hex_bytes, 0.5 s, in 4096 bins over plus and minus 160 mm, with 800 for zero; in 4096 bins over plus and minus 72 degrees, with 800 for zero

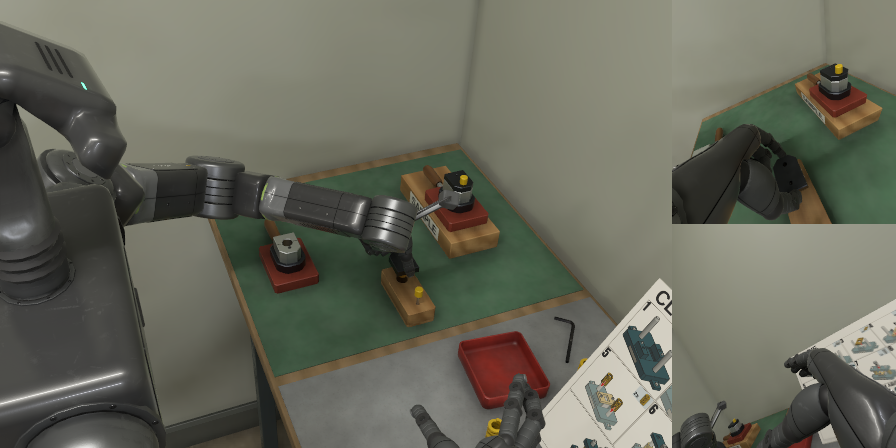R 151 676 507, 1 13 99, 93 -36 4, 96, tips 15 -12 123, 21 106 124, 4 106 125, -13 107 122, -28 104 102. L 119 876 957, 30 95 10, 32 0 -95, 30, tips 15 -16 124, 15 -78 125, 6 -44 63, -10 -41 57, -22 -41 51. Base. Camera 955, 0 64 77, 100 0 0

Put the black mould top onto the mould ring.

8057FB80380080080000080080080080080080080080080080080080080080080073572467071F7FDAB0D9C8008008008008008008008008008067F47F2800800800800800800
